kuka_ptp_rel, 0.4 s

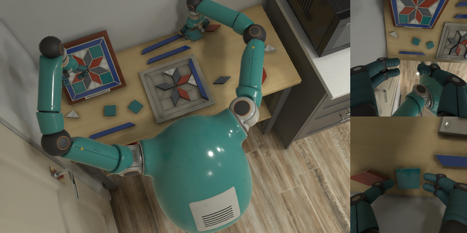R joints 118 62 -80 75 98 -89 -59, 625 -233 25, -1 1 -100, -14 99 1, 57, tips 0 -37 136, 12 36 137, -12 36 137. L joints 30 144 27 80 -38 112 -66, 395 330 368, 1 0 -100, 0 -100 0, 32, tips 0 25 129, 12 -24 131, -12 -24 131. Torso joints 326. Base. Camera -371 125 1649, 36 -7 -93, -34 -94 -6

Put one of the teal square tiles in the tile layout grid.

R: PTP_REL {A1 -0.62, A2 -0.09, A3 -0.04, A4 -0.05, A5 -0.31, A6 0.58, A7 -0.12}
R: GRIP(50.8)
R: SET_thumb({thumb_x 0.0, thumb_y 5.1, thumb_z -6.0})
R: SET_index({index_x 0.0, index_y -5.3, index_z -6.1})
R: SET_middle({middle_x 0.0, middle_y -5.3, middle_z -6.1})
L: PTP_REL {A1 0.05, A2 0.01, A3 0.01, A4 0.01, A5 0.01, A6 0.02, A7 0.03}
L: GRIP(32.0)
